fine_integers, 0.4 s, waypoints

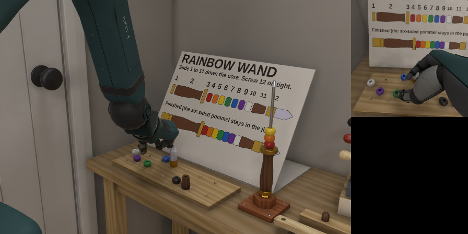R 676 16 72, 42 47 -78, 75 -66 0, 17, tips 15 25 125, 15 69 125, 7 44 74. Camera -128 -325 434, 90 32 -31, 33 -94 0
67631,1642,7180,-24911,-11209,-8758,1684,1526,2455,12475,1537,6913,12542,653,4363,7437

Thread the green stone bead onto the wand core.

68282,4073,4925,-24647,-11590,-8660,1705,1509,2442,12475,1512,6817,12541,567,4375,7466
